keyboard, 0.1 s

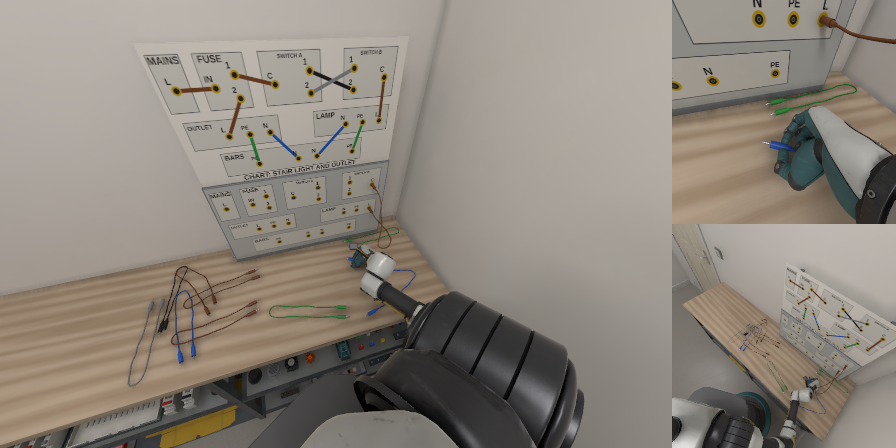R 67 733 564, -50 85 18, 34 0 94, 0, tips 17 35 106, 20 56 108, 6 44 64, -9 41 57, -21 40 52. Base. Head -43 43. Camera 750, 0 68 73, 100 0 0

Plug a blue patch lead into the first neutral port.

> a7 r3 w1 k1 e3 j1
